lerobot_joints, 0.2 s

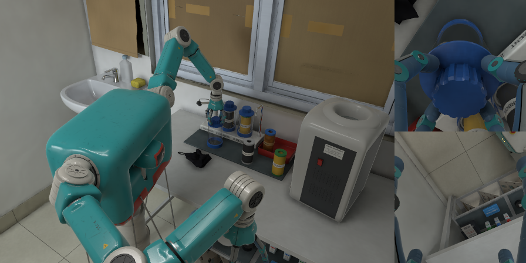R joints 75 52 -49 96 89 -108 -32, 478 -233 321, 0 0 -100, 0 100 0, 126, tips 0 -73 123, 72 0 123, 0 72 123, -72 0 123. L joints 26 126 -81 111 -60 36 139, 171 641 161, 1 0 -100, -94 34 -1, 58, tips 0 35 123, 35 0 123, 0 -36 123, -35 0 123. Torso joints 472. Base. Camera 549 -751 1020, -27 79 -54, 95 33 0
{"right_j1.pos": 74.6, "right_j2.pos": 52.5, "right_j3.pos": -48.7, "right_j4.pos": 96.3, "right_j5.pos": 89.1, "right_j6.pos": -108.1, "right_j7.pos": -32.4, "right_grip.pos": 100, "right_thumb_x.pos": 0.0, "right_thumb_y.pos": -72.6, "right_thumb_z.pos": 123.2, "right_index_x.pos": 72.4, "right_index_y.pos": 0.0, "right_index_z.pos": 123.3, "right_middle_x.pos": 0.0, "right_middle_y.pos": 72.4, "right_middle_z.pos": 123.3, "right_ring_x.pos": -72.4, "right_ring_y.pos": 0.0, "right_ring_z.pos": 123.3, "left_j1.pos": 26.3, "left_j2.pos": 126.4, "left_j3.pos": -81.1, "left_j4.pos": 110.8, "left_j5.pos": -59.8, "left_j6.pos": 35.6, "left_j7.pos": 138.8, "left_grip.pos": 46, "left_thumb_x.pos": 0.0, "left_thumb_y.pos": 35.5, "left_thumb_z.pos": 122.9, "left_index_x.pos": 35.5, "left_index_y.pos": 0.0, "left_index_z.pos": 123.0, "left_middle_x.pos": 0.0, "left_middle_y.pos": -35.5, "left_middle_z.pos": 122.9, "left_ring_x.pos": -35.5, "left_ring_y.pos": 0.0, "left_ring_z.pos": 123.1, "t1.pos": 471.6, "forward.pos": 0.0, "left.pos": 0.0, "turn_left.pos": 0.0}

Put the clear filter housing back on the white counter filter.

{"right_j1.pos": 74.6, "right_j2.pos": 52.5, "right_j3.pos": -48.7, "right_j4.pos": 96.3, "right_j5.pos": 89.1, "right_j6.pos": -108.1, "right_j7.pos": -32.4, "right_grip.pos": 100, "right_thumb_x.pos": 0.0, "right_thumb_y.pos": -72.5, "right_thumb_z.pos": 123.2, "right_index_x.pos": 72.3, "right_index_y.pos": 0.0, "right_index_z.pos": 123.3, "right_middle_x.pos": 0.0, "right_middle_y.pos": 72.3, "right_middle_z.pos": 123.3, "right_ring_x.pos": -72.3, "right_ring_y.pos": 0.0, "right_ring_z.pos": 123.3, "left_j1.pos": 26.3, "left_j2.pos": 126.4, "left_j3.pos": -81.1, "left_j4.pos": 110.9, "left_j5.pos": -59.8, "left_j6.pos": 35.6, "left_j7.pos": 138.8, "left_grip.pos": 39, "left_thumb_x.pos": 0.0, "left_thumb_y.pos": 31.4, "left_thumb_z.pos": 122.9, "left_index_x.pos": 31.1, "left_index_y.pos": 0.0, "left_index_z.pos": 122.9, "left_middle_x.pos": 0.0, "left_middle_y.pos": -31.2, "left_middle_z.pos": 122.8, "left_ring_x.pos": -30.3, "left_ring_y.pos": 0.0, "left_ring_z.pos": 123.0, "t1.pos": 471.6, "forward.pos": 0.2, "left.pos": 0.0, "turn_left.pos": 0.0}
